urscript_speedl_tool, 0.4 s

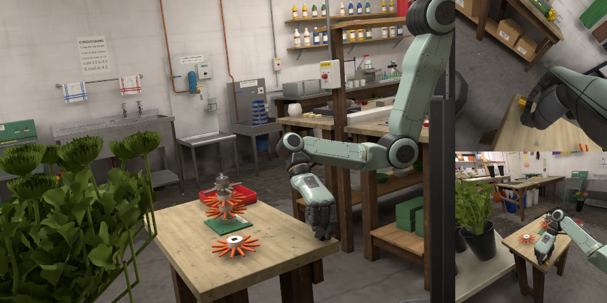R 214 476 1001, -2 100 -3, 33 -2 -94, 28, tips 19 23 149, 19 88 150, 8 52 85, -14 48 75. Camera 508, -3 21 98, 99 12 0

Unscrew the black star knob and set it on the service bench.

speedl(in_tool([-0.017, -0.048, -0.049, -0.02, -0.42, -0.01]), a=5)
rq_move(226)
set_thumb([0.000, 0.000, 0.000])
set_index([0.000, 0.000, 0.000])
set_middle([0.000, -0.001, -0.009])
set_ring([0.000, 0.002, -0.006])
